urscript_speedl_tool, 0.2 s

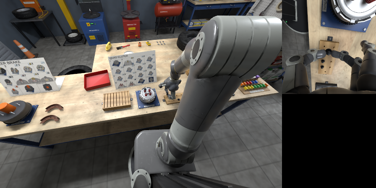R 220 647 452, 0 100 0, -25 0 97, 13, tips 0 -20 158, 30 101 173, 0 16 160, -30 101 173. Camera 745, 0 82 58, 100 0 0

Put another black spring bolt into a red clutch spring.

speedl(in_tool([0.104, 0.035, -0.063, 0.00, -0.02, 0.71]), a=5)
rq_move(255)
set_thumb([0.000, 0.000, 0.000])
set_index([0.000, 0.000, 0.000])
set_middle([0.000, 0.000, 0.000])
set_ring([0.000, 0.000, 0.000])
